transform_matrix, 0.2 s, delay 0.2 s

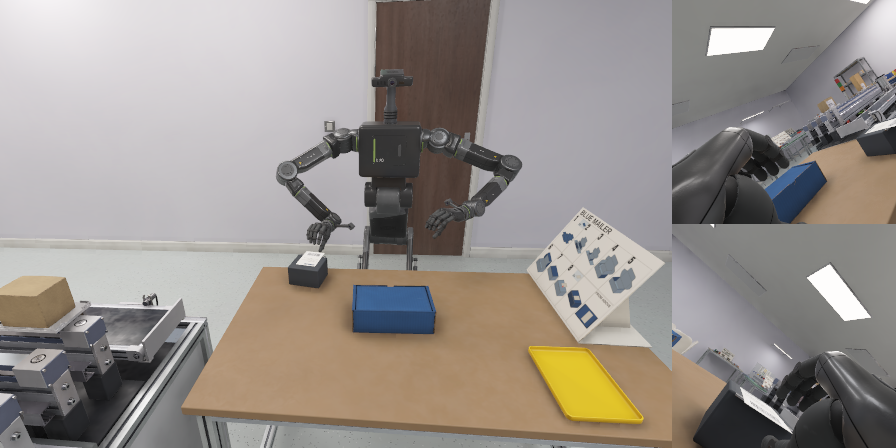R 487 -254 89, 84 -10 -53, 52 -6 85, 40, tips 15 19 124, 21 74 125, 4 74 125, -13 75 122, -27 77 109. L 450 187 159, 48 -59 -66, -52 41 -75, 59, tips 15 -10 125, 21 -83 125, 4 -83 125, -13 -84 122, -27 -86 109. Base. Camera 1803 60 727, -91 -17 -37, -17 98 -3
right matrix: 0.119 0.525 0.843 0.487 0.993 -0.063 -0.101 -0.254 0.000 0.849 -0.528 0.089; gripper: 0.040; thumb: 0.015 0.019 0.124; index: 0.021 0.074 0.125; middle: 0.004 0.074 0.125; ring: -0.013 0.075 0.122; little: -0.027 0.077 0.109
left matrix: -0.707 -0.523 0.476 0.450 -0.698 0.411 -0.586 0.187 0.111 -0.747 -0.655 0.159; gripper: 0.059; thumb: 0.015 -0.010 0.125; index: 0.021 -0.083 0.125; middle: 0.004 -0.083 0.125; ring: -0.013 -0.084 0.122; little: -0.027 -0.086 0.109
base: 0.000 0.000 0.000

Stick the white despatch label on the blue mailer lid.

right matrix: 0.119 0.525 0.843 0.519 0.993 -0.063 -0.101 -0.257 0.000 0.849 -0.528 0.077; gripper: 0.026; thumb: 0.015 0.027 0.124; index: 0.021 0.067 0.125; middle: 0.004 0.065 0.125; ring: -0.013 0.064 0.122; little: -0.027 0.068 0.109
left matrix: -0.707 -0.523 0.476 0.450 -0.698 0.411 -0.586 0.187 0.111 -0.747 -0.656 0.159; gripper: 0.058
